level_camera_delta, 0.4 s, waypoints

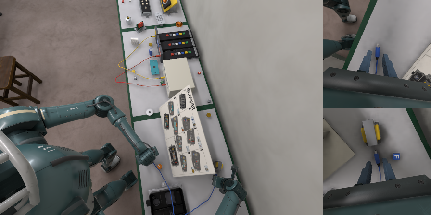R 333 911 -65, 2 99 14, 97 1 -23, 28. L -50 912 63, -5 99 13, 90 -1 44, 28. Base. Camera 948, 3 94 35, 100 -3 0

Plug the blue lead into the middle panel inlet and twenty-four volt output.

R501525504500502500500 L499525503500499500500 B500500500
